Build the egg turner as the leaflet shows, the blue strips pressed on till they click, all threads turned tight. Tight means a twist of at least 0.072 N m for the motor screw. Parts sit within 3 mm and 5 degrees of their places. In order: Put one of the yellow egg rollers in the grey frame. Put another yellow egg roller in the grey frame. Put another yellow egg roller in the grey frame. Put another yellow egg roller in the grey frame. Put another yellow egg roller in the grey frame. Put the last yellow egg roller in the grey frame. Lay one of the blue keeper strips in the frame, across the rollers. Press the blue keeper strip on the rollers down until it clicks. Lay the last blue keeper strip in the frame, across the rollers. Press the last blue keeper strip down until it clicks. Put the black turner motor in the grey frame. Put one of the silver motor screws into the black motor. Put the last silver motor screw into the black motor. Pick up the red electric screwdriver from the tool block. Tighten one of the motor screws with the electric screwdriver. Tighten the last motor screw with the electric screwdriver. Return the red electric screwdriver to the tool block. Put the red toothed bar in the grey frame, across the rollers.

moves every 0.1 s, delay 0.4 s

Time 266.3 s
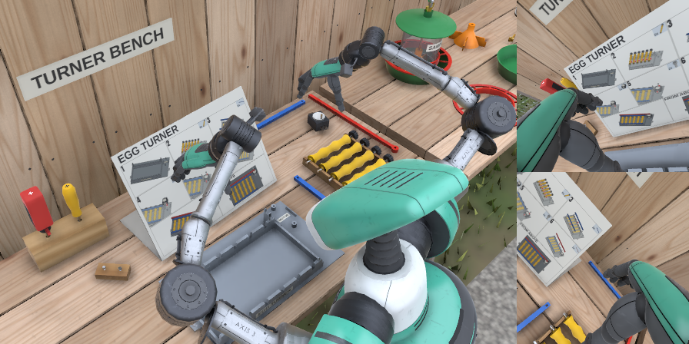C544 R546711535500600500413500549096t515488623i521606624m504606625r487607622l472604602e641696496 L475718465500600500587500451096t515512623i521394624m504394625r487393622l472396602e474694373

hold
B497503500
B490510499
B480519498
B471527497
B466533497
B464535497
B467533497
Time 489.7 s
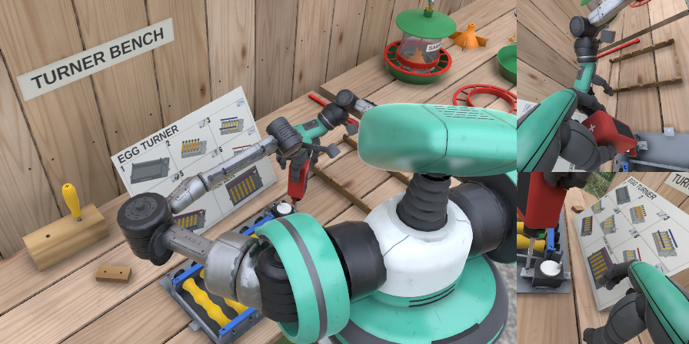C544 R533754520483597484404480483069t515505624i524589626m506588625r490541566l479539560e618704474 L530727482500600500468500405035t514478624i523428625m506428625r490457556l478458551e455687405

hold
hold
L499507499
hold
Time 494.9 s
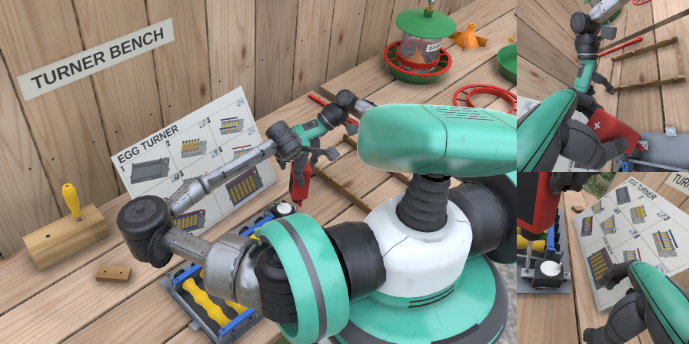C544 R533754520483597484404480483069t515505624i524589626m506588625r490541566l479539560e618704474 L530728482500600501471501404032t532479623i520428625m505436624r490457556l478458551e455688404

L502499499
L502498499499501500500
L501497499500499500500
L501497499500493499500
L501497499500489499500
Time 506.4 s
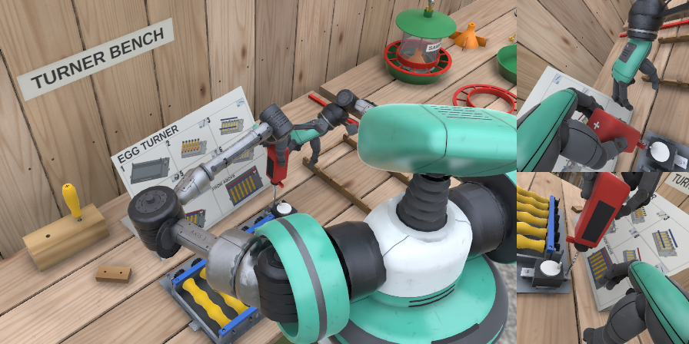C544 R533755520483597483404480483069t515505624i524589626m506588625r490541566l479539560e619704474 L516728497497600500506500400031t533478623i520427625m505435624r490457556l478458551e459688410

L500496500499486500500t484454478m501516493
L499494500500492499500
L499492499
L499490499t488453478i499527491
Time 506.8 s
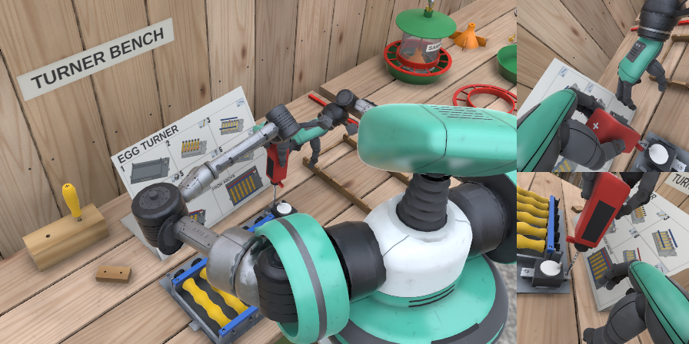C544 R533754520483597483404480483069t515505624i524589626m506588625r490541566l479539560e619704474 L516728497497600499525500403034t526478624i522427626m505432625r490457556l478458551e461687413

L500487499500502500500
Lt499453479i498527491m498521490
L501487499
hold
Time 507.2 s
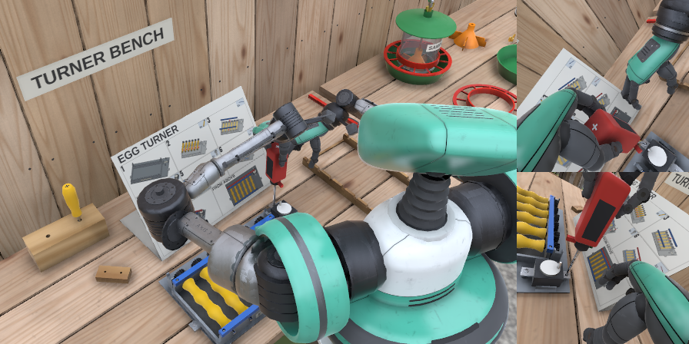C544 R533755521483597483404480483069t515505624i524589626m506588625r490541566l479539560e619704474 L516728497498600499533500406035t523479624i523427626m507431625r490457556l478458551e463687414

L501487499
L501496497
L500507498499502500500
L499511500499502500500
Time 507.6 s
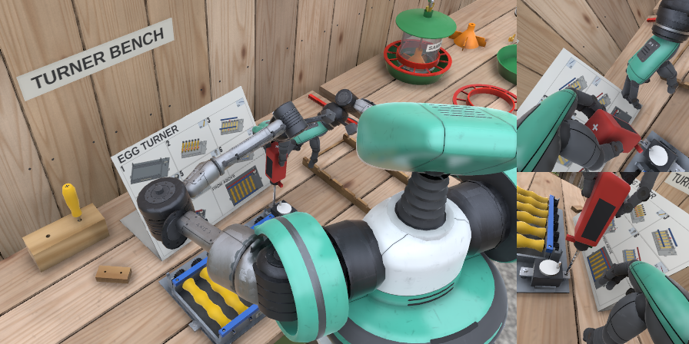C544 R533755521483597483403480483069t515505624i524589626m506588625r490541566l479539560e619704474 L516728497497600498533499406034t524479624i524427626m505431625r490457556l478458551e463687415

hold
L500500499
L501494498
L501491498
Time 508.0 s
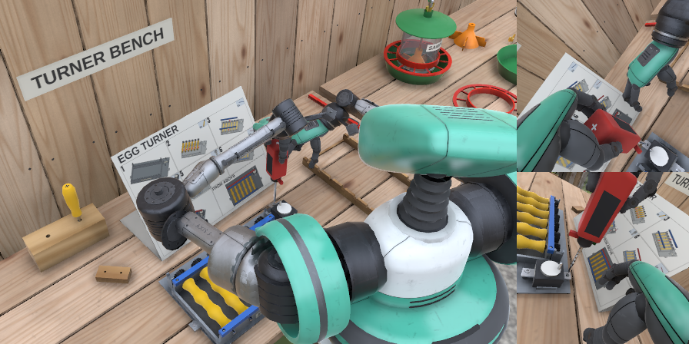C544 R533754520483597483404480483069t515505624i524589626m506588625r490541566l479539560e619704474 L516726497498600499530500405034t523479624i524427626m505431625r490457556l478458551e462687414

L501493499
hold
hold
hold
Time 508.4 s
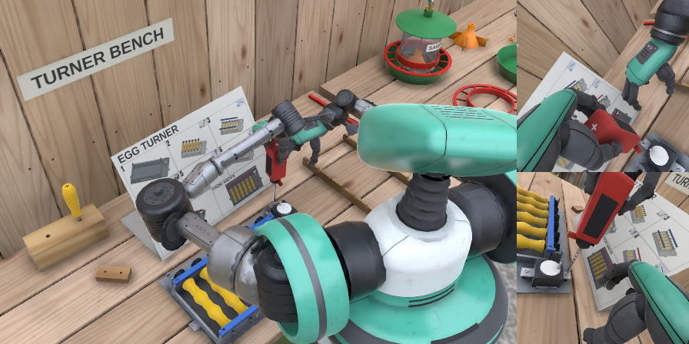C544 R533754520483597483404480483069t515505624i524589626m506588625r490541566l479539560e619704474 L516725497498600499530500405034t523479624i524427626m505431625r490457556l478458551e462686414

L500484500
L498471498
L487470488e489486490
L474478476500499500500e479489476
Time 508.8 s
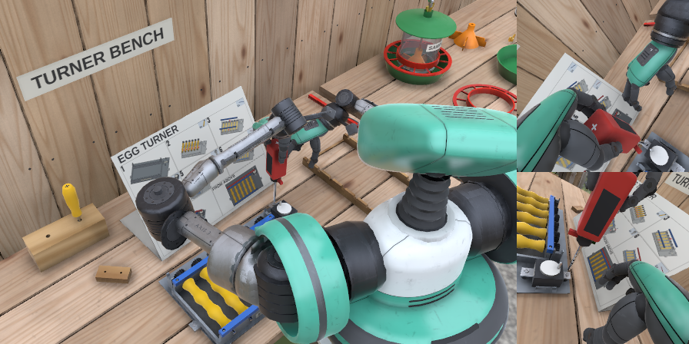C544 R533755520483597483404480483069t515505624i524589626m506588625r490541566l479539560e619704474 L516725497498600499530500405034t523479624i524427626m505431625r490457556l478458551e462686414

L464483468e473493465
L460488464500498500500e473495459
L459490464e475495454
L460490464499498500500e478494451
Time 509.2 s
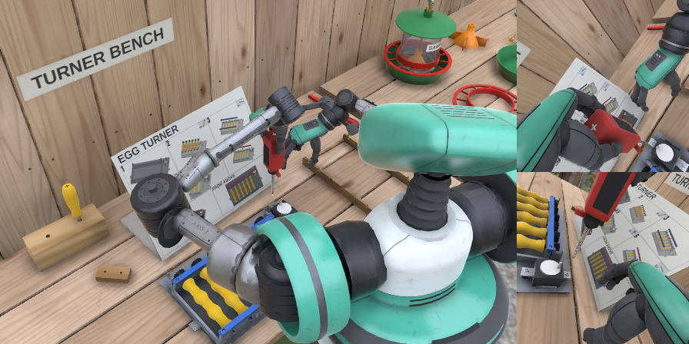C544 R533754521482597483404480483069t515505624i524589626m506588625r490541566l479539560e618704474 L511714492498600499531500405034t523479624i524427626m505431625r490457556l478458551e458682410

L460491464t500453478e482493449
L459491464499499500500e485492445
L457490466499498500500e489491444
L455491469
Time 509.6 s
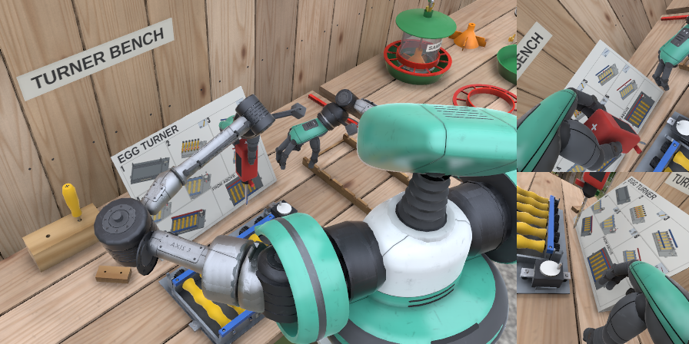C544 R533754520483597484404480483069t515505624i524589626m506588625r490541566l479539560e618704474 L495710479498600500533500405035t523479624i524427626m505431625r490457556l478458551e449680395

L453491473500498500500
L451492476500498500500
L449493481499498500500
L448494485499498501500
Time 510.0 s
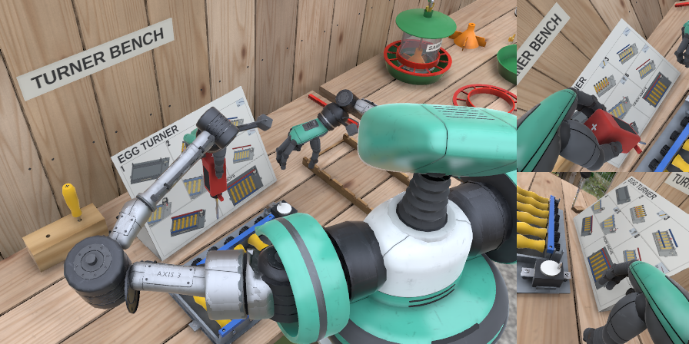C544 R533755520483597483404480483069t515505624i524589626m506588625r490541566l479539560e618704474 L477707464499600499535499406034t523479624i524427626m505431625r490457556l478458551e443677372

L447494490
L446495493500498500500
L446496497500498500500
L446497500500498500500
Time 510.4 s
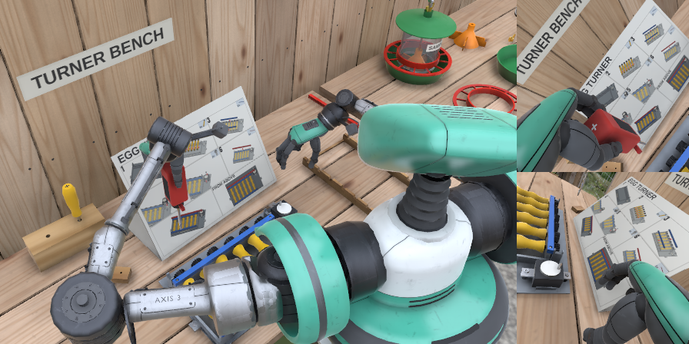C544 R533754520483597483404480483069t515505624i524589626m506588625r490541566l479539560e618704474 L453704453499600498538499407034t523479624i524427626m505431625r490457556l478458551e444672349

L446497504500498500500t501453478i497527491
L446497506500498501500
L447498508
L447499509500498501500
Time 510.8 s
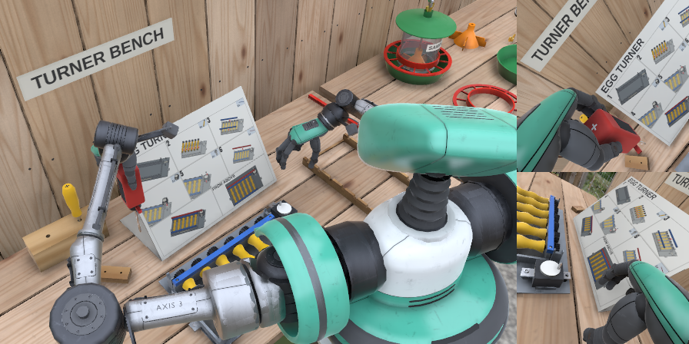C544 R533754520483597484404480483069t515505624i524589626m506588625r490541566l479539560e618704474 L429703452499600498540498408034t523479624i524427626m505431625r490457556l478458551e445672347

L446498510e497502529
L446498510500498500500
L446498510
L450502509500498501500
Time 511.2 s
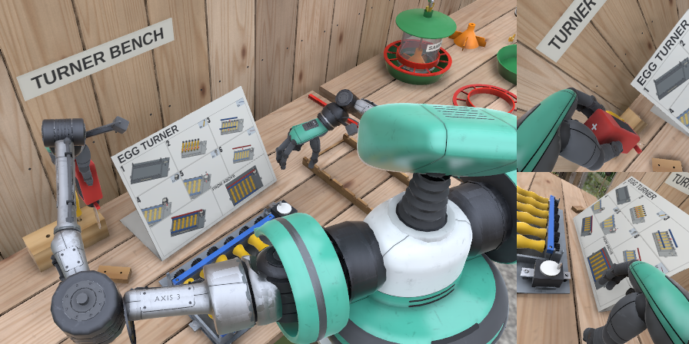C544 R533754520483597484403480483069t515505624i524589626m506588625r490541566l479539560e618704474 L408703454499600498542498409034t524479624i522427626m504431625r490457556l478458551e443673353

L462514508
L475523506
L488517503
hold
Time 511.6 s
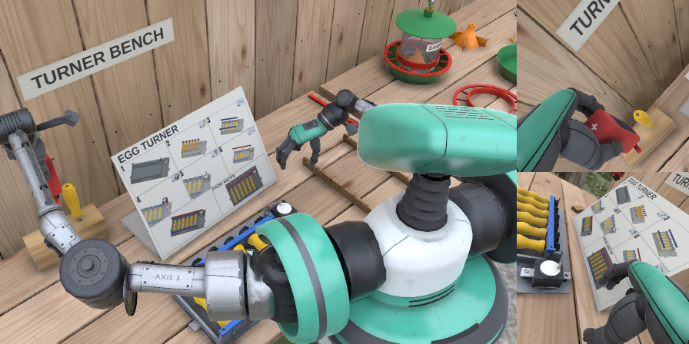C544 R533754520483597484403480483069t515505624i524589626m506588625r490541566l479539560e618704474 L382703459500600497544497410034t524479624i522427626m504431625r490457556l478458551e443674375

hold
hold
hold
hold
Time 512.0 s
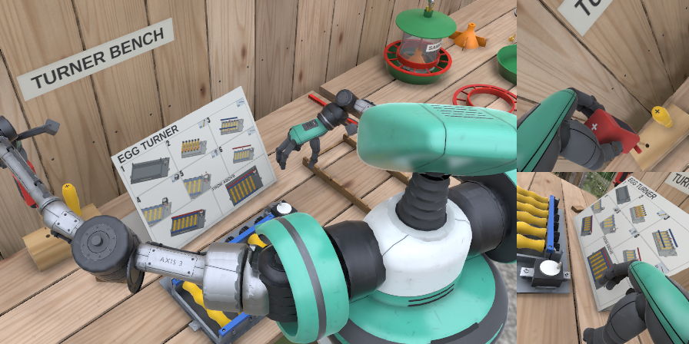C544 R533755520483597483403480483069t515505624i524589626m506588625r490541566l479539560e618704474 L375710460499600497545498411034t524479624i522427626m504432625r490457556l478458551e444675382

hold
hold
L501498500
hold
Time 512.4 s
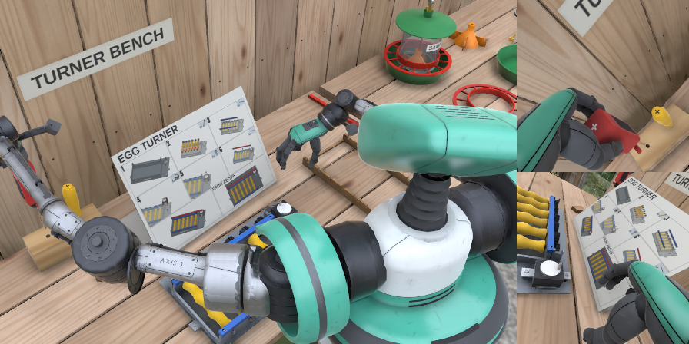C544 R533754520483597483404480483069t515505624i524589626m506588625r490541566l479539560e618704474 L375710460499600497545498411034t524479624i522427626m504432625r490457556l478458551e444675382

hold
L500505497501503500500t499454478
L500511495502505499500
L499514495502505499500
L500512497501503500500
L501511499
L501512499
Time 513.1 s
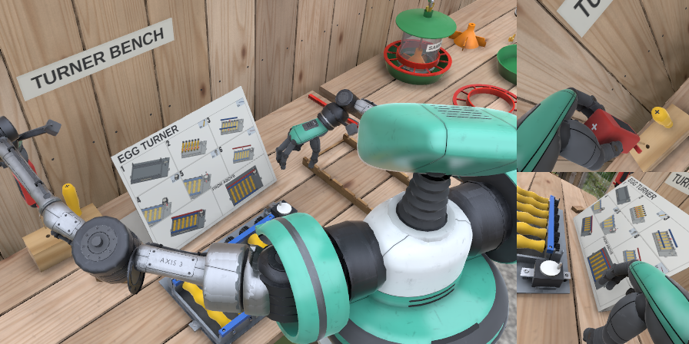C544 R533754520483597483404480483069t515505624i524589626m506588625r490541566l479539560e618704474 L375711460499600498543499410034t524479624i522427626m504431625r490457556l478458551e444675381

L501516500
L501521500
L501523500
L500522500
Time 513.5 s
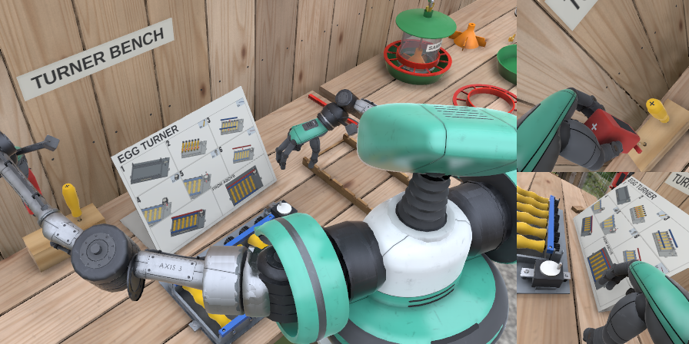C544 R533754520483597483403480483069t515505624i524589626m506588625r490541566l479539560e618704474 L375718459499600500539500408034t524479624i522427626m504431625r490457556l478458551e444679380

L500517499
L501511499
L501504499
L501501499
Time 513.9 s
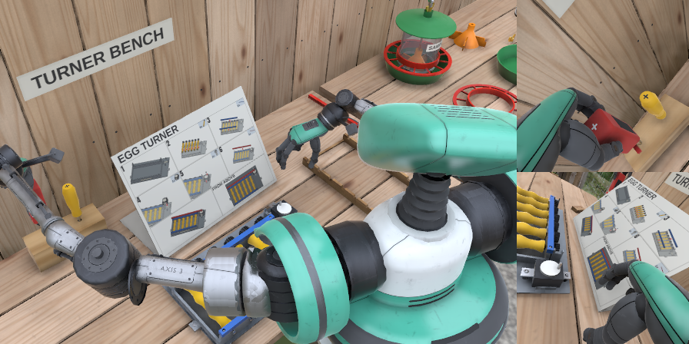C544 R533754520483597483404480483069t515505624i524589626m506588625r490541566l479539560e618704474 L375727459499600500539500408034t524478624i522427626m504431625r490457556l478458551e444681379

Lt498454479i499527491
hold
L501501499t498464486i499521494m501516493
L501500499t499487497i500507499m500506498
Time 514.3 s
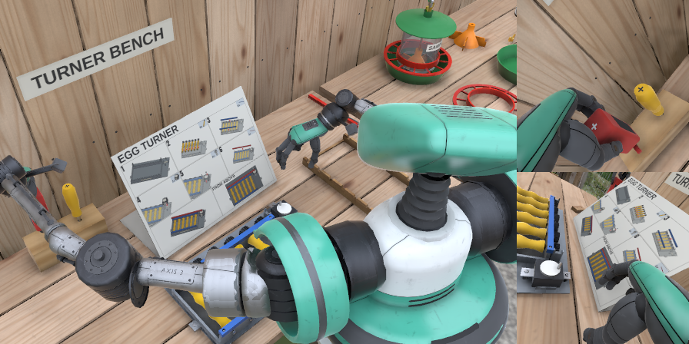C544 R533754520483597483404480483069t515505624i524589626m506588625r490541566l479539560e618704474 L375732459499600500539500408034t524478624i522427626m504431625r490457556l478458551e445684379

L500499500t501500500i499500500m499500500
L500498500t501501500i500499500m499500500
Lt501501500i500498500m500499500
Lt500501500i500498500m500498500
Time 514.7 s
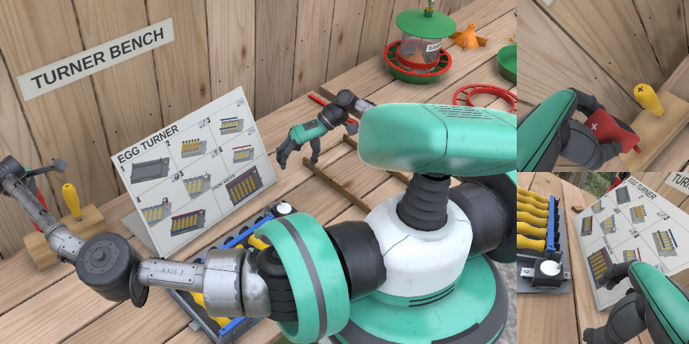C544 R533754520483597483404480483069t515505624i524589626m506588625r490541566l479539560e618704474 L375732459499600500539500408034t523478624i522427626m505431625r490457556l478458551e445684379

Lt499505500i500495500m500495500r500501501l500501501
Lt495509500i501489500m501488500r500503503l500500503
L500496499t494512500i501486500m501485500r500502506l500501504
L500480500t494513500i501485500m502484500l501502506
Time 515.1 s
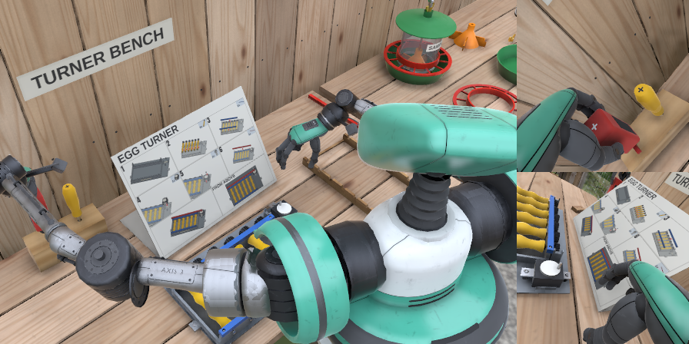C544 R533754520483597483404480483069t515505624i524589626m506588625r490541566l479539560e618704474 L375732459499600500539500408040t524481624i522424626m504428625r490457556l478458551e445684380

L502464500t496509500i501492500m501491500r500500503e497485497
L512460499501501498500i501498500r500500502l500500502e496485488
L522467497502502497500t498501500i501503500r500500502l500500502
L536486497503504495500r500500502
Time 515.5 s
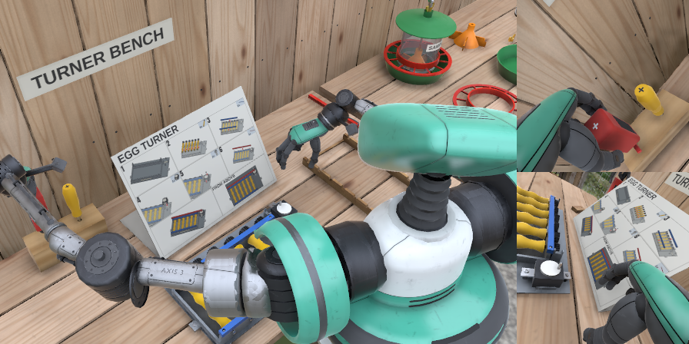C544 R533754520483597483404480483069t515505624i524589626m506588625r490541566l479539560e618704474 L375729459499600500539500408068t518494625i523409626m505412626r490460561l478460556e444682379

L547504496503505493500i500502499r500500502
L553513495504505492500r500500502
L554514496504505491500
L555515496504505491500
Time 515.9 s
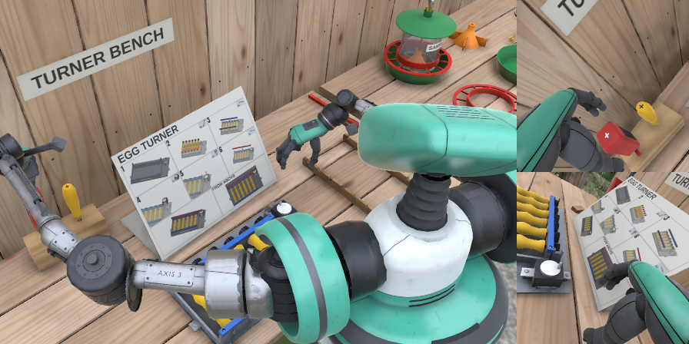C544 R533754520483597483404480483069t515505624i524589626m506588625r490541566l479539560e618704474 L381716458502600502537501407075t515498625i524408626m506408625r490460563l478460558e443678374

L555515496504505491500
L554515496504505491500
L553514496504505491500
L553514496504505492500
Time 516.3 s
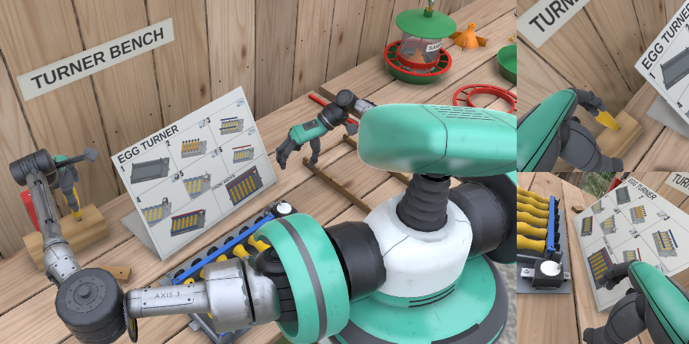C544 R533754520483597483404480483069t515505624i524589626m506588625r490541566l479539560e618704474 L404721457513599507531502405074t515498625i524409625m506408625r490460566l478460559e443678357

L554514496505505492500
L554514496505505491500
L554514496504505491500
L553513496504505492500
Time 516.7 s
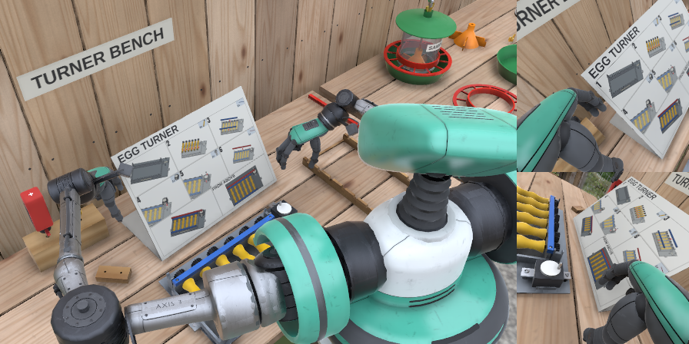C544 R533754520483597483404480483069t515505624i524589626m506588625r490541566l479539560e618704474 L428727455526596511524505403074t515498625i524409625m506408625r490460566l478460559e445674347

L553513497504505492500
L553513496504505492500
L554512496504505492500
L554512496504505492500
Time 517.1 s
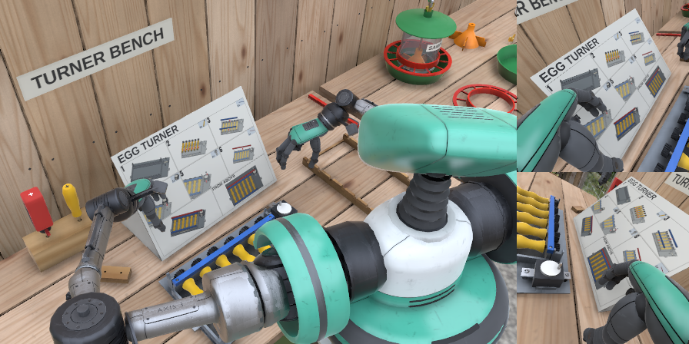C544 R533754520483597483404480483069t515505624i524589626m506588625r490541566l479539560e618704474 L452733453538591515518509402074t515498625i524409625m506408625r490460566l478460559e447671341

L554512496504505491500
L553511497504505492500
L554512497504505492500
L554511497505505492500
